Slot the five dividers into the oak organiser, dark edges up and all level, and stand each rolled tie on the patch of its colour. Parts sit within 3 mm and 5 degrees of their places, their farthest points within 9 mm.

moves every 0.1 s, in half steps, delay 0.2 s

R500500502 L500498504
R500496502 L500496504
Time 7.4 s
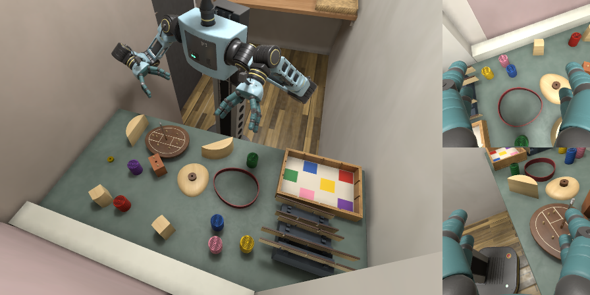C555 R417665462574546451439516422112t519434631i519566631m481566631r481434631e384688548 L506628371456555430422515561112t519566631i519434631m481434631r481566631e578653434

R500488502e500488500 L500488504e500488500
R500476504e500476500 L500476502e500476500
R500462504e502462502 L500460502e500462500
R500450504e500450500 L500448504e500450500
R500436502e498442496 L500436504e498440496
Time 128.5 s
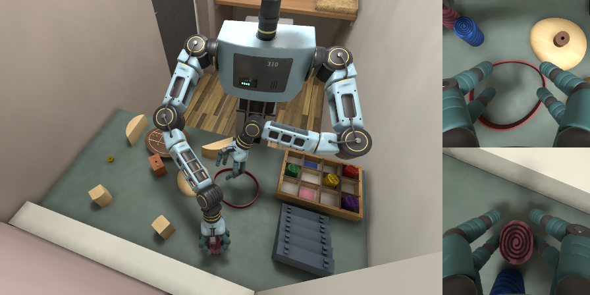C555 R486711292505584446400500492031t519476631i519524631m481525631r481474632e447641385 L497686358456586472446500584054t519535631i519465631m481465631r481535631e595638354

R500492502
R500480504m500496499r500504499
R500456504
R502426504m500496499r500505499
R498398504m500496499 L500498496
R496372504m500495499 L498498482500496500500
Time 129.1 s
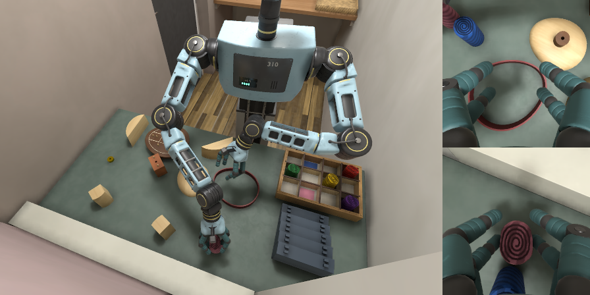C555 R486706292505584446400500492031t519476631i519524631m481525631r481475631e445639385 L497686358456586472446500584054t519535631i519465631m481465631r481535631e595638354

R484360510500504500500 L493498456500492500500
R472354518500506500500 L487498424500488500500
R445372531500512500500 L482498388500482500500
R409406548502518500500r500505499 L478498358500478500500
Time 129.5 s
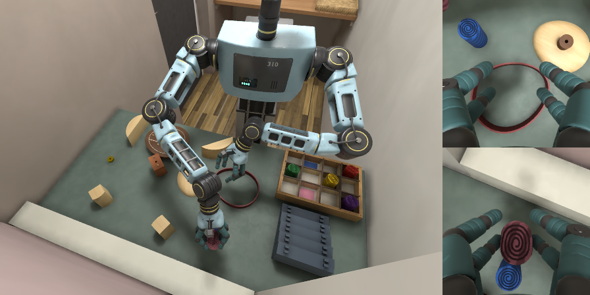C555 R484686293504584446400500493031t519476631i519524631m481524631r481476631e438631385 L496686352457586471444500583054t519535631i519465631m481465631r481535631e594637354

R379442564502526500500 L475502340498474500500
R359470574502530500500 L473508331498474502500
R361488576500530500500m500495499 L477528348498476502500
R371496570502528502500 L484558382498482502500
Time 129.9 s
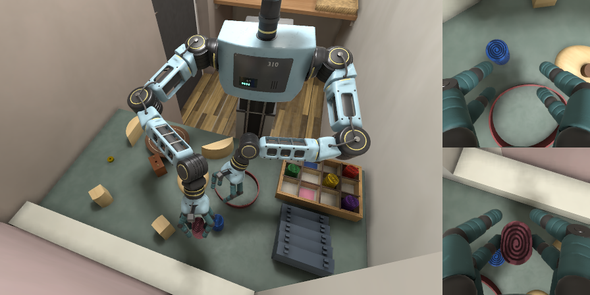C555 R465674302497584446400500506031t519476631i519524631m481524631r481476631e425626394 L491687325462586466433500574054t519535631i519465631m481465631r481535631e589635352

R397498558502524502500 L493576424498488502500
R425498543502518502500 L499572460
R454500527 L502552482
R476498516500506500500 L504530494498498500500
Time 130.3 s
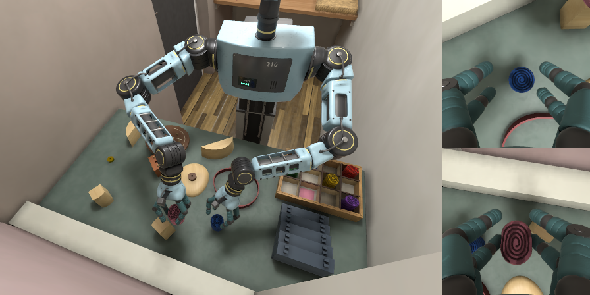C555 R450674310490584447402500518031t519476631i519524631m481523631r481477631e416625406 L489696313464586463428500570054t519535631i519465631m481465631r481535631e583638354

hold
R498498504r500504498
Rm500496499
hold
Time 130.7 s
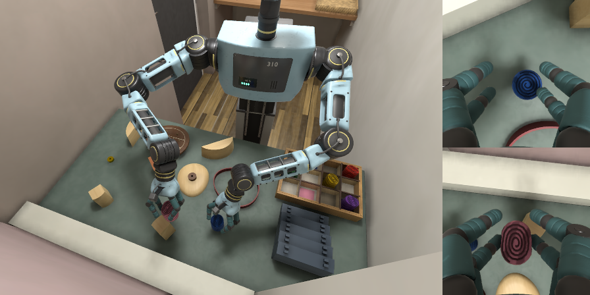C555 R446674312489584447402500520031t519476631i519524631m481523631r481477631e414624408 L490700312464586463428500569054t519535631i519465631m481465631r481535631e582639354

Rr500503499
hold
Rm500497499
R504498502r500503500 L504498502
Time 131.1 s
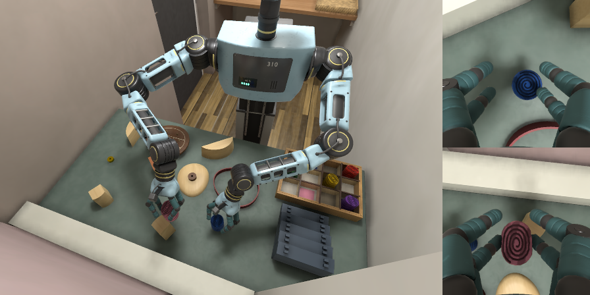C555 R446674312489584447402500520031t519476631i519524631m481523631r481477630e414624408 L490700312464586462428500569054t519535631i519465631m481465631r481535631e582639354

R506498502
Rr500503500
L504498502
Rm500497500
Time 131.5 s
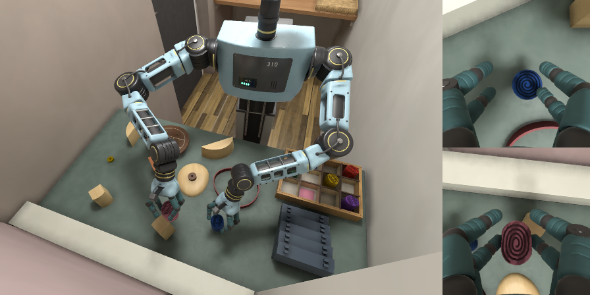C555 R447674312489584447402500520031t519476631i519524631m481523631r481476631e414624408 L490700312464586462428500569054t519535631i519465631m481465631r481535631e582639354

hold
hold
hold
hold
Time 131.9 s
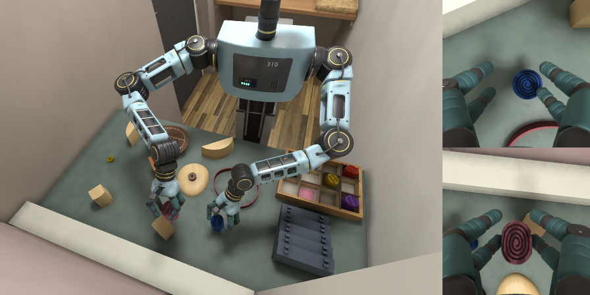C555 R447674312489584447402500520031t519476631i519524631m481524631r481477631e414624408 L490700312464586462428500569054t519535631i519465631m481465631r481535631e582639354

L490502506500502500500t500507500i500493500m500493500r500507500
Rr500503500 L478510510500504500500
L472534514500506500500t500506500
L476556512
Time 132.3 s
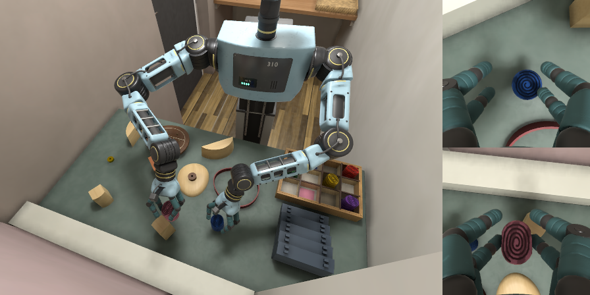C555 R447674312489584447402500520031t519476631i519524631m481524632r481476631e414624408 L489701312464586463428500570063t519540631i519461631m481461631r481540631e581639355

Rm500497498 L484562510
Rr500503499 L494552506
L502534502
Rm500497499
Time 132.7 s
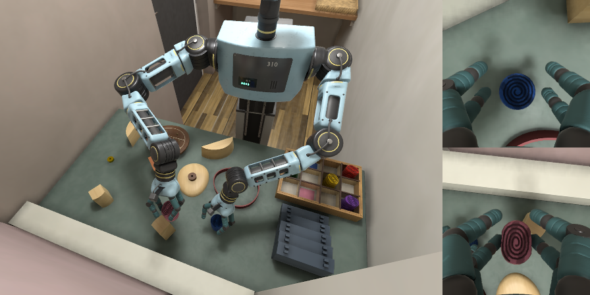C555 R446674312489584447402500520031t519476631i519524631m481524631r481476632e415624408 L485709313464586464429500571067t519542631i519459631m481458631r481542631e576642357

hold
Rm500497500 L502500502
hold
hold
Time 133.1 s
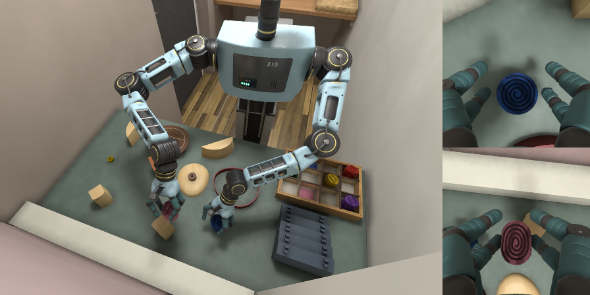C555 R447674312489584447402500520031t519476631i519524631m481524631r481476631e415624408 L485711313464586464430500571067t519542631i519458631m481458631r481542631e575643358

hold
hold
Lt500489500i500511500m500511500r500489500
Lt500488500i500512500m500512500r500487500
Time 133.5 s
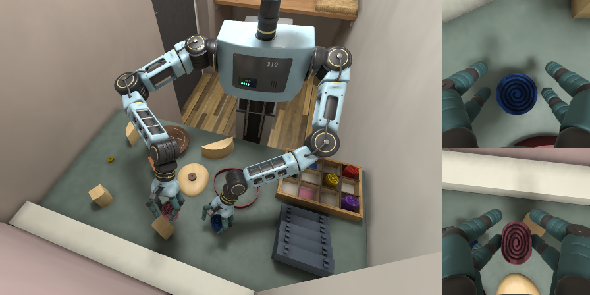C555 R447674312489584447402500520031t519476631i519524631m481524631r481476631e415624408 L485711313464586464430500571067t519542631i519458631m481458631r481542631e575643358

Lt500488500i500512500m500512500r500488500
Lt500490500i500511500m500511500r500489500
Rr500502498 Lt500493499i500510498m500511498r500490498
Lt500497500i500503500m500504500r500497500
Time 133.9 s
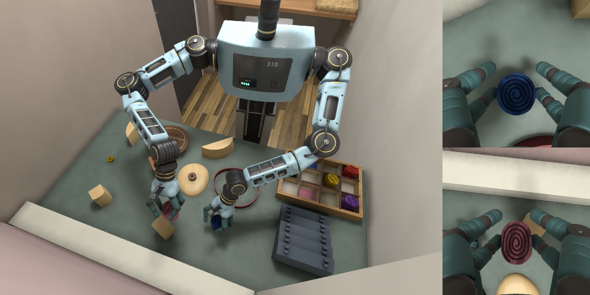C555 R447674312489584447402500520031t519476631i519524631m481524631r481476631e415624408 L485711313464586464429500571041t519528631i519471631m481470631r481530631e575643358

Rm500496500 Lt500498500i500503500m500504499r500497500
Lt500489497i500517495m500519494r500481495
Rr500503500 Lt500499500i500501500m500504500r500497500
Lt500495499i500507498m500509498r500491498
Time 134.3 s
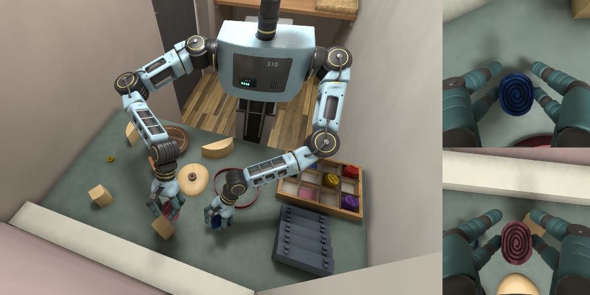C555 R447674312489584447402500520031t519476631i519524631m481523631r481476630e415624408 L485711313464586464429500571026t519522630i519479630m481475631r481526631e575643358

Rm500497499 Lt500505502i500492503m500499501r500500501
Li500494502
hold
Lr500497499
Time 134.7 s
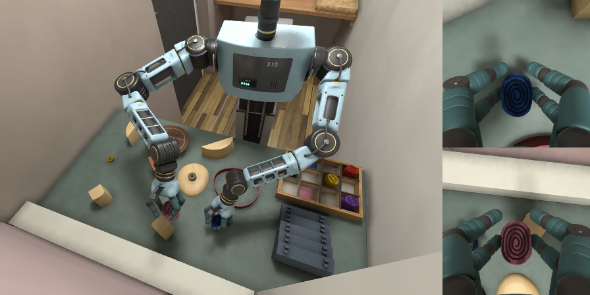C555 R447674312489584447402500520031t519476631i519524631m481523631r481476631e415624408 L485711313464586464429500571027t519522631i519479631m481475631r481526631e575643358

Rr500504500 Lr500496499
Lm500502500
Rm500498499 L502492502r500496500
L502480502m500503500
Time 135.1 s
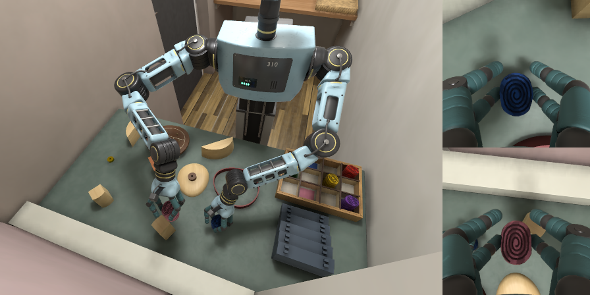C555 R447674312489584447402500520031t519476631i519524631m481523631r481476631e415624408 L485711313464586464429500571031t519523631i519477631m481475631r481525631e575643358

L504454502
L504418502m500504499r500496499
Rm500497499 L504384504
L506360506m500504499
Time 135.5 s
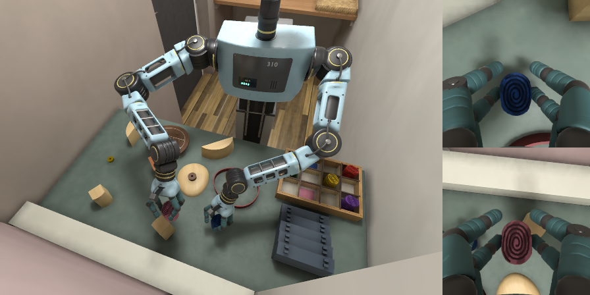C555 R447674312489584447402500520031t519476631i519524631m481524631r481477631e415624408 L485706313463586463430500571031t519523631i519477631m481475632r481524632e577641356

R506498500 L514348518m500504499
R516498500500496500500 L529350535500502500500m500504499
R534498497500492500500 L549374557
R558496493500488500500 L569418579m500504499
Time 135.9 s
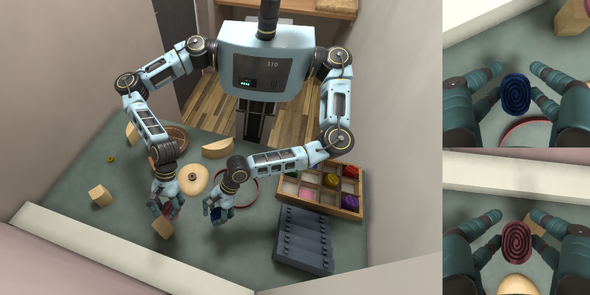C555 R447674312489584447402500520031t519476631i519524631m481524631r481477631e415624408 L486684315463585463430500571031t519523631i519477631m481475631r481524631e582632352

R568496491500486500500r500503499 L574458587500502500500r500497499
R564496493500486500500 L565484575m500504499
R546498495r500502499 L545496553502502500500
R526498498500494500500 L525500530m500505499
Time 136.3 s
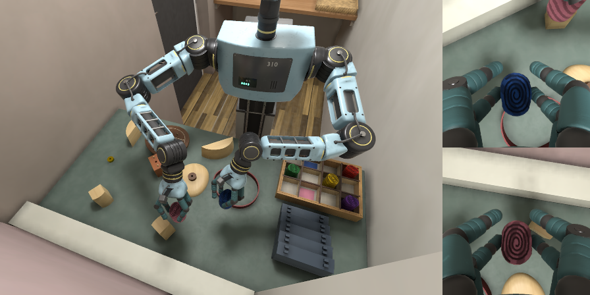C555 R456674310493584447401500513031t519476631i519524631m481524631r481477631e417625404 L497674327462585463430500572031t519523631i519477631m481476631r481524631e594629351

Lr500497499
hold
Lm500504499
hold
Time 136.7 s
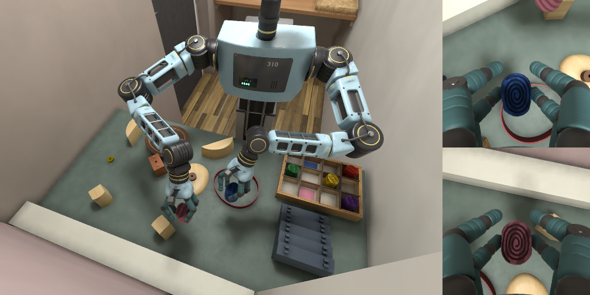C555 R459674310494584447401500511031t519476631i519524631m481524631r481476631e418626402 L499674330462585464431500572031t519523631i519477631m481477631r481524631e597630351

Rm500496499
Lm500503499
hold
Rr500503500
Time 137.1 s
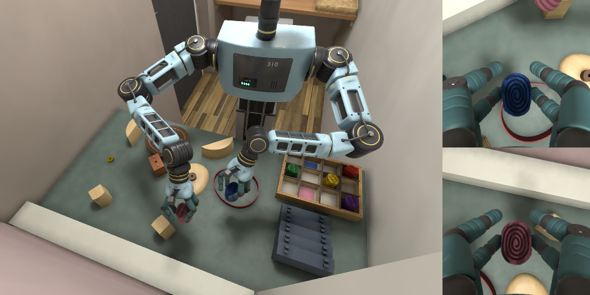C555 R459674310495584447401500511031t519476631i519524631m481523631r481476631e418626402 L500674331462585464431500572031t519523631i519477631m481477631r481524631e597630351

Lr500496499
Rm500497500 B499500502
B498501505
Lm500502499 B497502508
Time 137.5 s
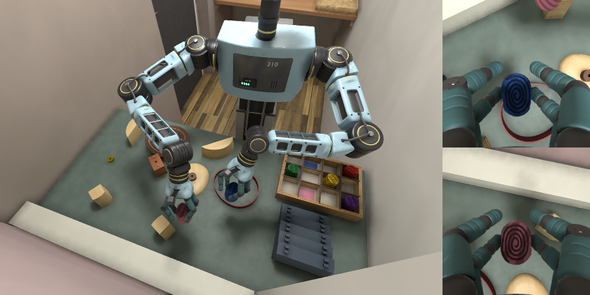C555 R459674310495584447401500510031t519476631i519524631m481523631r481476631e418626402 L500674331462586464431500572031t519523631i519477631m481477631r481524631e597630351

Rr500504499 B496502510
B495502512
B494503514
Lm500503500r500497499 B494503516
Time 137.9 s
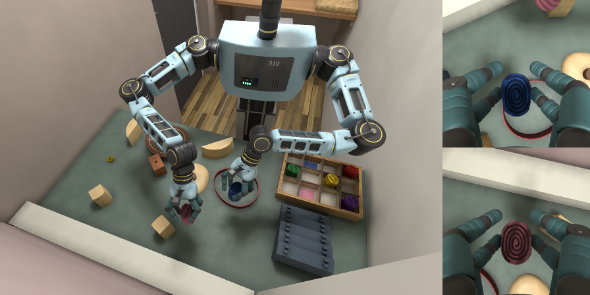C555 R464674309496584446400500508031t519476631i519524631m481524631r481476631e421626400 L504674331463585463429500570031t519523631i519477631m481476631r481523631e601630355

B494503517
Rm500497499 B494503517
L502498502 B493504517
B493503516
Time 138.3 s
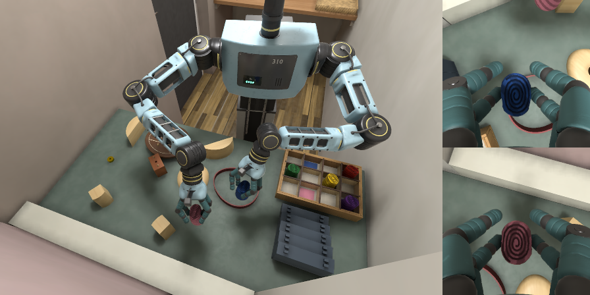C555 R473674308499584446400500503031t519476631i519524631m481524631r481476631e425626397 L512674332465585461425500566031t519523631i519477631m481476631r481523631e607630360

B494503516
B495503515
Lr500498500 B495503513
B495502510
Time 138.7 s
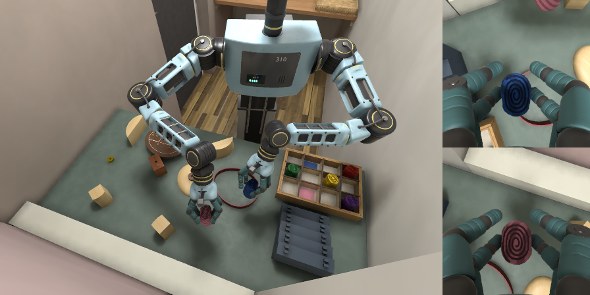C555 R481673308501584446400500498031t519476631i519524631m481524631r481476631e429626394 L519674334467585460422500563031t519523631i519477631m481476631r481523631e613630366

B496501508
B498501506
Rr500503499
B498501505
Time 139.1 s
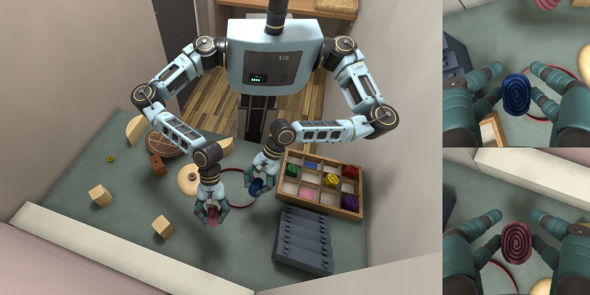C555 R486673308503584446400500495031t519476631i519524631m481524631r481476631e432626393 L523674335468585459421500561031t519523631i519477631m481477631r481524631e616630369

B494503515
Rr500503499 B488506530
B482508545
Lm500502499r500497499 B477510557
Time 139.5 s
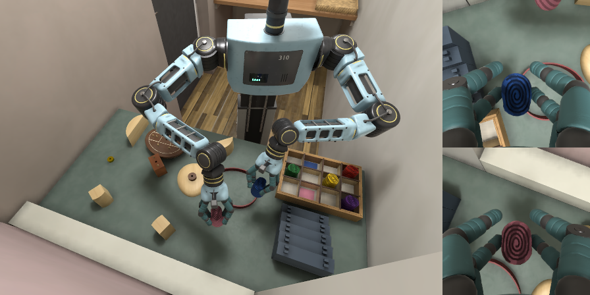C555 R493674307505584447400501491031t519476631i519524631m481524631r481477631e436626391 L529674336470586458418500557031t519523631i519477631m481477631r481524631e621630375

B474512566
R502498504 B472513571
B471513573
B471512570
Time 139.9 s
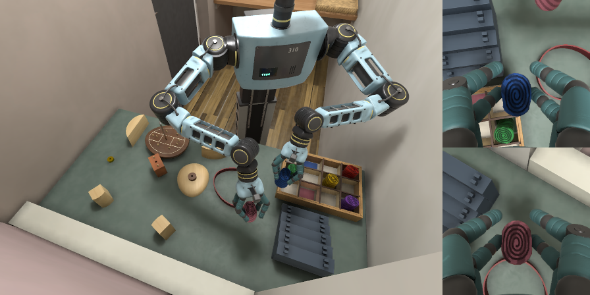C555 R527673313515584448404500473031t519476631i519524631m481524631r481477631e454625383 L557674347478585453409500541031t519523631i519477631m481476631r481524631e639630402

Lr500497500 B474511564
B479509554
Lm500503500 B484507541
Rm500497499 B490505525
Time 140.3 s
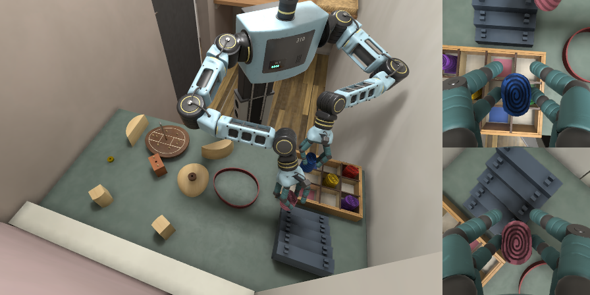C555 R559673324524584452411500455031t519476631i519524631m481524631r481477631e474626379 L582673363488585449403499523031t519523631i519477631m481476631r481524631e652630433

Rr500502499 B496502510
Lr500497499
hold
Rr500503500
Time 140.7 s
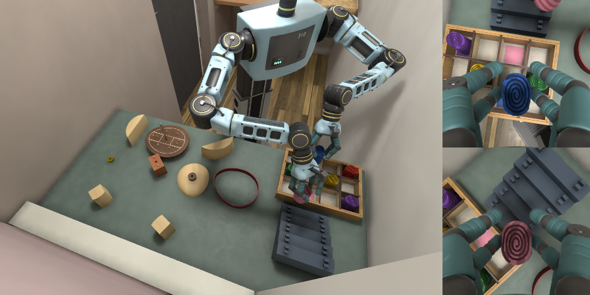C555 R566674327526584453413500451031t519476631i519524631m481524631r481476631e479626378 L587674367490585449402499518031t519523631i519477631m481476631r481523631e654630441

hold
Lr500498499
Lm500503499
hold
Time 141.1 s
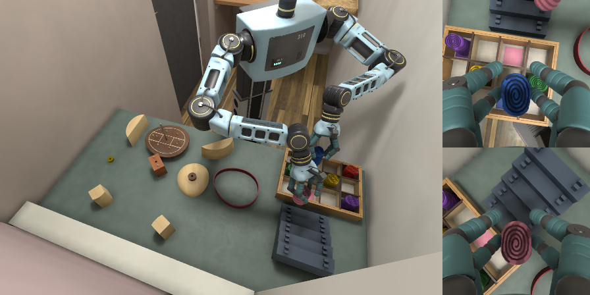C555 R566674327527584453413500451031t519476631i519524631m481523631r481476631e479626379 L587674367490585449402500519031t519523631i519477631m481476631r481523631e654630440

hold
Rm500498499
hold
hold
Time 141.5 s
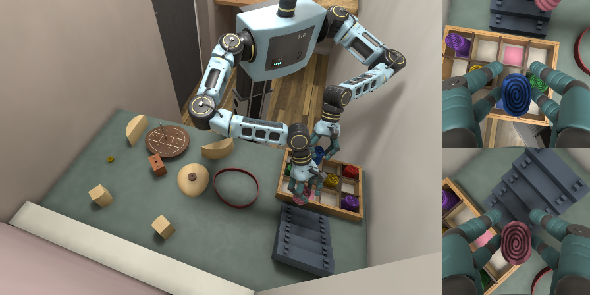C555 R566674327527584453413500451031t519476631i519524631m481524631r481476631e479626378 L587674367490586449402500519031t519523631i519477631m481477631r481524631e654630440

hold
Rm500497500
hold
hold
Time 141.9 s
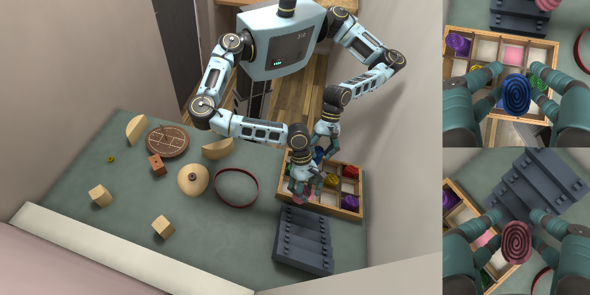C555 R566674327527584453413500451031t519476631i519524631m481524631r481476631e479626379 L587674367490585449402500519031t519523631i519477631m481477631r481524631e654630440

hold
hold
hold
Lr500497500
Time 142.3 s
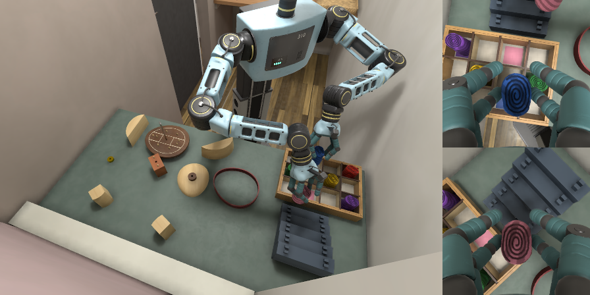C555 R566674327527584453413500451031t519476631i519524631m481524631r481476631e479626379 L587674367490585449402500519031t519523631i519477631m481477631r481524631e654630440

Rr500504499
R508498508500498500500 L506500510
R520500518500494500500 L514502518500498500500
R541502539500488500500r500503499 L527512534500494500500m500502499
